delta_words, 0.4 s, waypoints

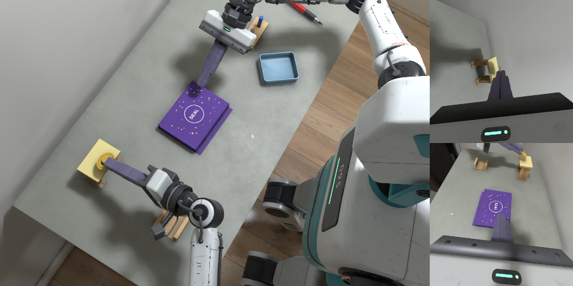R 65 1066 546, -38 71 -59, -84 1 55, 0. L -142 1032 307, -81 32 48, -28 -95 17, 1. Base. Camera 1940, 8 94 33, 100 -9 0

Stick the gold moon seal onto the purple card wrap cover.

R open 1 L up 13 close 1
